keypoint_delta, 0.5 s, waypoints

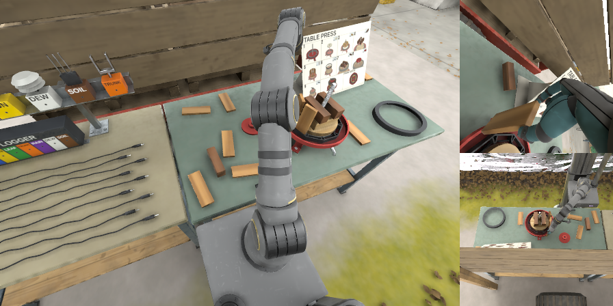R 234 403 674, 28 95 -12, 23 5 97, 29, tips 12 11 104, 12 67 105, 5 38 53. Base. Camera 638, 0 82 57, 100 0 0

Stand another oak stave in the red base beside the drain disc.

R556493468457504503469505467t500512499i501488499m500499501 B500500500
